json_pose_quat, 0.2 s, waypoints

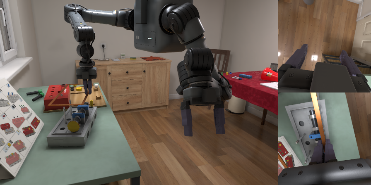R 382 -55 183, 0 -1 -100, -92 40 0, 9. L 221 595 227, 16 41 -90, 98 -19 9, 94. Base. Camera 634 980 511, -45 -84 -31, -88 47 1
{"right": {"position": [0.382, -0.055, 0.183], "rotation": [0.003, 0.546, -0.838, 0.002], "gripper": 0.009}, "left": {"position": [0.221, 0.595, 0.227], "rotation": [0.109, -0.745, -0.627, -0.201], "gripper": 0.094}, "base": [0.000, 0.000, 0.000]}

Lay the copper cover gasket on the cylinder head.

{"right": {"position": [0.393, -0.020, 0.151], "rotation": [-0.001, 0.539, -0.842, 0.001], "gripper": 0.000}}
